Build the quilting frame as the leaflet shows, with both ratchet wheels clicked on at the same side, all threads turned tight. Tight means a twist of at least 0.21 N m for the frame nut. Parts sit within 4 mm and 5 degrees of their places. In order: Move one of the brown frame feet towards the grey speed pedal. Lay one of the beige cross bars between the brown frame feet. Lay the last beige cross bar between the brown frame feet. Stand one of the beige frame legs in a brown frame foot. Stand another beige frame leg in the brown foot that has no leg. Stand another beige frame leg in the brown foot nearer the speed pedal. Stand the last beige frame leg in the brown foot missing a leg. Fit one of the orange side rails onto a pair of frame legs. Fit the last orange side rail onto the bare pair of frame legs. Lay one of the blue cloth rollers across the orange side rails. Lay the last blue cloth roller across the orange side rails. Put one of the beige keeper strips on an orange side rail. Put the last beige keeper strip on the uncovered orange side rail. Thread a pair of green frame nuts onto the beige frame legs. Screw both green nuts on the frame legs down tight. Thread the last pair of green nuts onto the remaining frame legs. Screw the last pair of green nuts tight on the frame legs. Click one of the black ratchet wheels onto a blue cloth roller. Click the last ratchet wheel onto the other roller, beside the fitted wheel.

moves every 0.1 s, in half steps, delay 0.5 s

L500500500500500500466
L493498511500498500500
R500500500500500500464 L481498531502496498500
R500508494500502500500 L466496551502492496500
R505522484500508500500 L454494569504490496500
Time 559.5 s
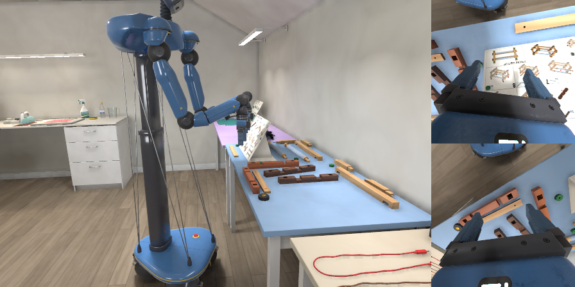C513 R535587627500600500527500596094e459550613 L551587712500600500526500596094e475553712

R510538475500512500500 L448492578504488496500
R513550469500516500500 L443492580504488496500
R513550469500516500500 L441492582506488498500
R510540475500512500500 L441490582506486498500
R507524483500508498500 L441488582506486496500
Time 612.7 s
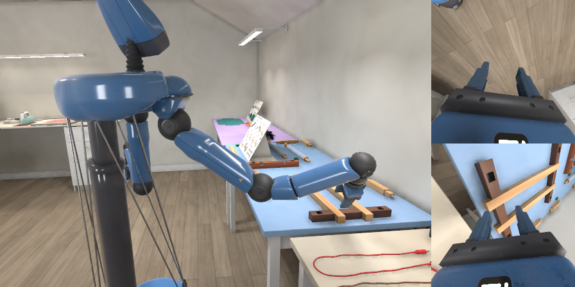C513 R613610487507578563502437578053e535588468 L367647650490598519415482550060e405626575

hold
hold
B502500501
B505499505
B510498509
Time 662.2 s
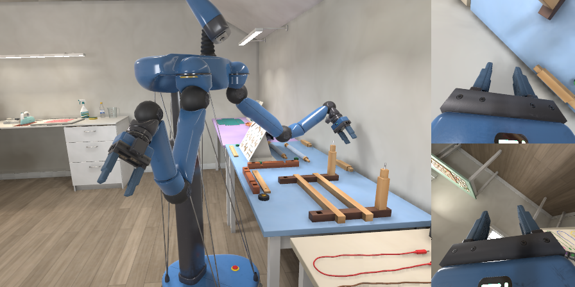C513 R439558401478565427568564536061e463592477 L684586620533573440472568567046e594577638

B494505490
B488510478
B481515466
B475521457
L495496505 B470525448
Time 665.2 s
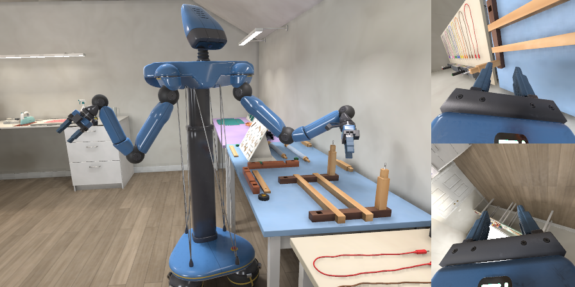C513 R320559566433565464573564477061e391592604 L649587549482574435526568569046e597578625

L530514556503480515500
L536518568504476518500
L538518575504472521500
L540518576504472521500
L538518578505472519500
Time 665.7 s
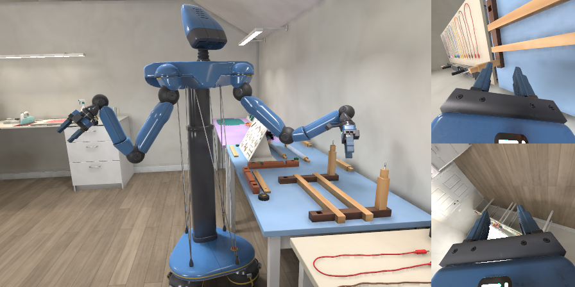C513 R320559567433565464573564477061e391592604 L650587551482574435524568570046e598578626

L537520577507472521500
L537520577507470521500
L536518578505470519500
L533518579504472521500
L533518579504472521500
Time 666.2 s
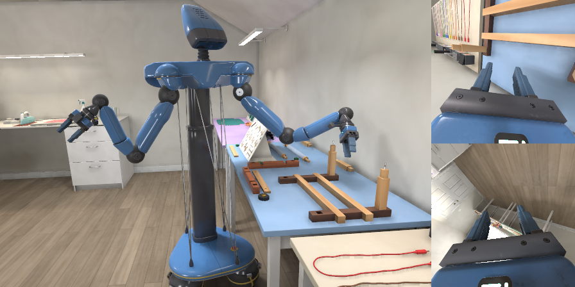C513 R320558567433565464573564477061e391592604 L659591569485573433495567574046e600580636

L533518579505472519500
L531518577505472519500
L528518578505470519500
L527516579505470519500
L524516580505472519500
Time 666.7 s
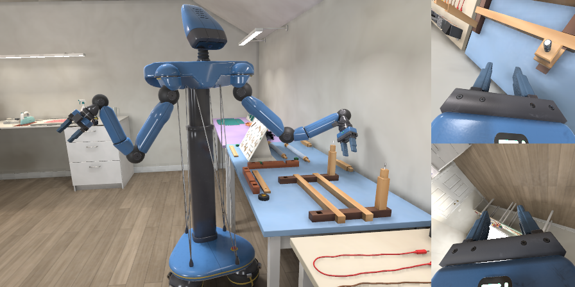C513 R320558567433565464573564477061e391592604 L669597591489574433461558571046e602581646

L523516578505472519500
L517518579505470519500
L510518579505470516500
L506518578505470516500
L501518577505470519500
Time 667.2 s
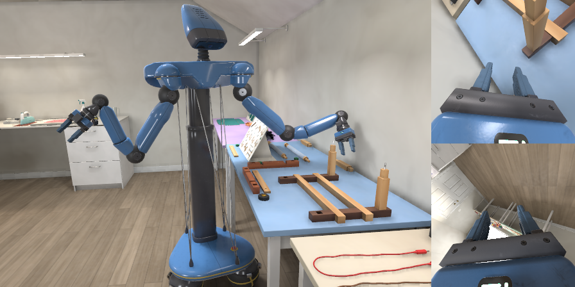C513 R320558567433565464573564477061e391592604 L678602613493575434433545559046e605580656

L498518577505470519500
L496520578505470516500
L498518577505470516500
L502516575507470518500
L513512571507472518500
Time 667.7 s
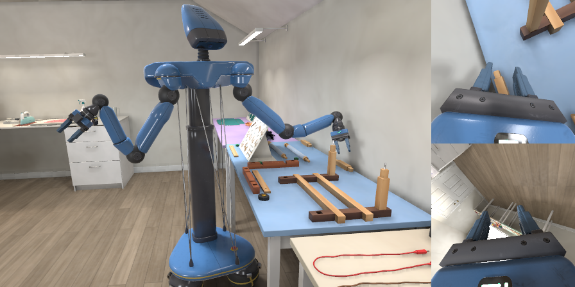C513 R320558567433565464573564477061e391592604 L682607635498577436412529538046e605579666

L523510566505474516500
L524506551505478514500
L517504536504484508500
L511502519502492504500
L502500507
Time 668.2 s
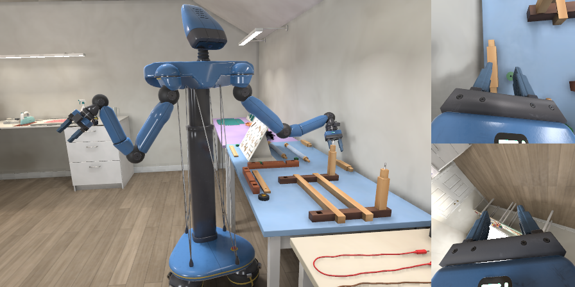C513 R320558567433565464573564477061e391592604 L681612656502580440401511511046e604580675

hold
hold
hold
hold
hold
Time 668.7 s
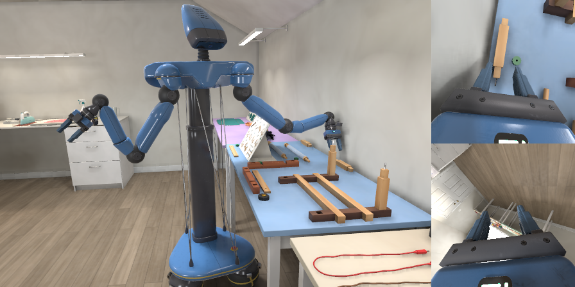C513 R320558567433565464573564477061e391592604 L686614669504582443400500494046e608573680

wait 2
L498520499500500500506
L497540498
L497550498
L500552500
L500550500
L500542500
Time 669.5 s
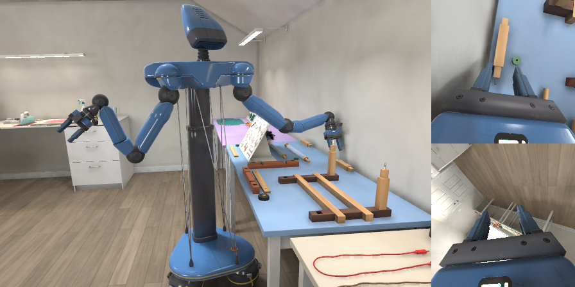C513 R320558567433565464573564477061e391592604 L686614669504582444400500494046e608573680

L500534500
L500526500
L499514502
hold
hold
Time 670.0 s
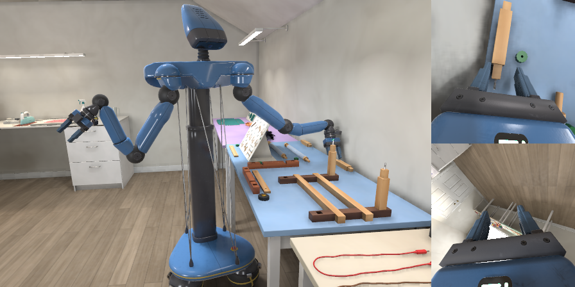C513 R320558567433565464573564477061e391592604 L686628669503582443400500494052e607574680

L500498500500500500460
L500500500500500500460
L500500500500500500460
hold
hold
hold
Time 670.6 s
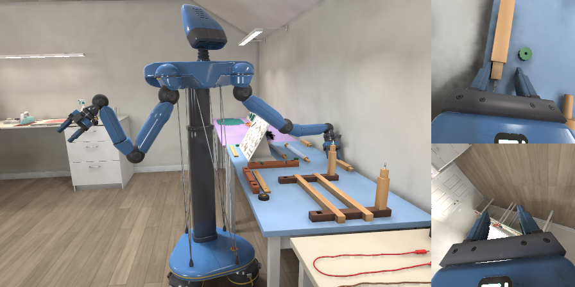C513 R320558567433565464573564477061e391592604 L686633669504582443400500494052e607574680

hold
hold
L500498500500500500460
L500498500500500500465
L500500500
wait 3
L500482500
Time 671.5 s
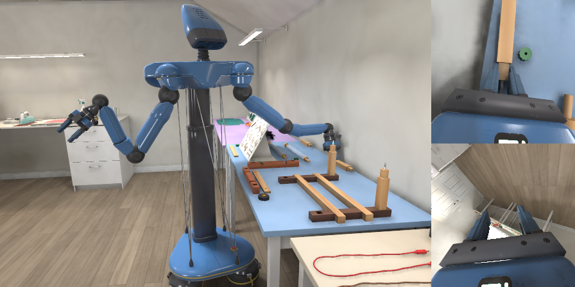C513 R320558567433565464573564477061e391592604 L686632669504582443400500494020e607574680

L500462500
L500442500
L498430496498502499500
L492442481500510490500
L486464466501520483500
L484476455500526480500
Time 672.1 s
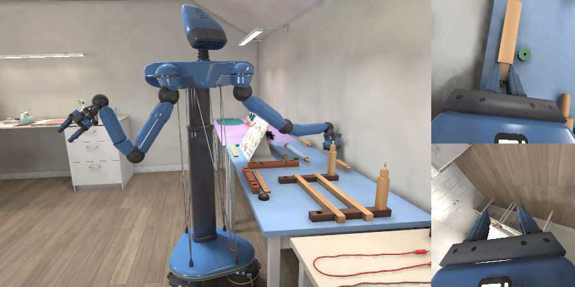C513 R320558567433565464573564477061e391592604 L686630669504583444400500494019e607574680

L488476447500528477500
L495478441501528476500
L505480435503528477500
L511480430502528478500
L512480426500528477500
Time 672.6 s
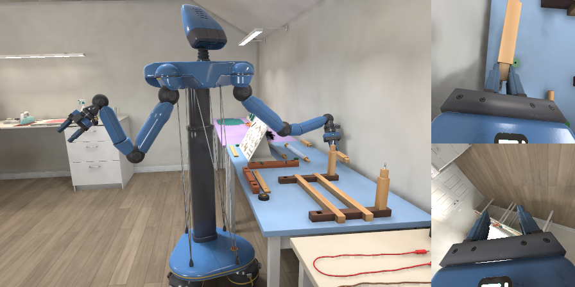C513 R320558567433565464573564477061e391592604 L684616664506583444401509504019e604578678

L510480425500528477500
L509482423502528478500
L504482422503528477500
L501482420503528477500
L495482418503528477500
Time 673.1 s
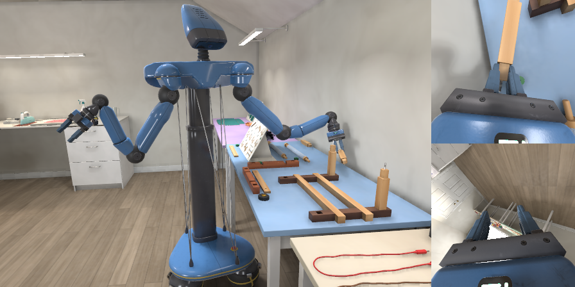C513 R320558567433565464573564477061e391592604 L684610646509582444410530531019e602582670

L491482417500526477500
L487484416500526477500
L483484418503528477500
L478482417501526476500
L477482416500526477500
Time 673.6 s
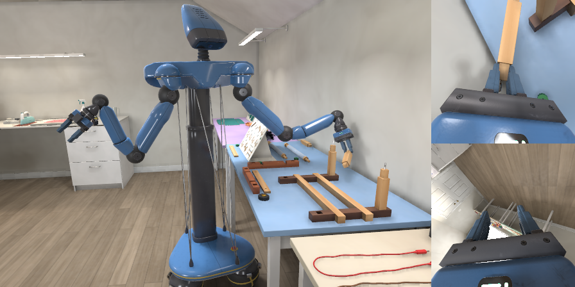C513 R320558567433565464573564477061e391592604 L686606624511582444430547554019e603582660

L474482416501528476500
L470482418501526476500
L467482419502526478500
L466480420502526478500
L461480419501526476500
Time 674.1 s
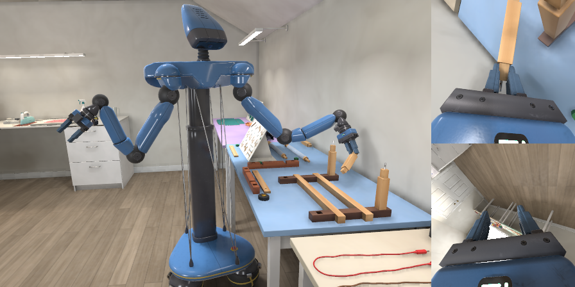C513 R320558567433565464573564477061e391592604 L681601601515580442459559570019e600584650

L456482420500528474500
L452484422498528476500
L448484424500526477500
L445482424500526477500
L444482426498526476500
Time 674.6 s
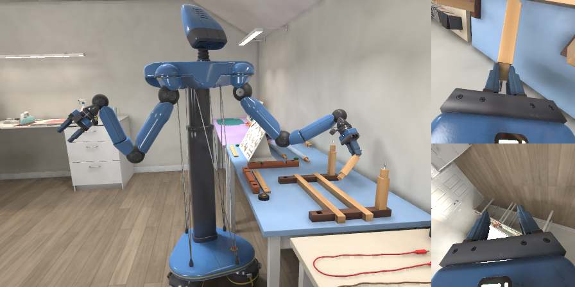C513 R320558567433565464573564477061e391592604 L672596578518577439492563578019e595586640

L441482426498526476500
L437484428498526476500
L436482430498526476500
L436482430498528476500
L434482431498528476500
